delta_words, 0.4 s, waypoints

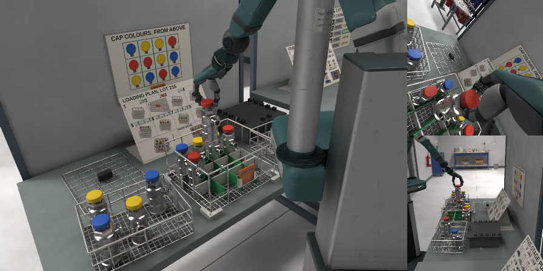R -6 361 929, 8 99 14, -85 0 52, 37, tips 15 20 124, 24 73 126, 6 70 125. Base. Camera 1443, -3 46 89, 100 6 0

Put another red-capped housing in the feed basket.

R right 1 down 128 cw 1 close 15t501523494i498485496m500492497 B500500500
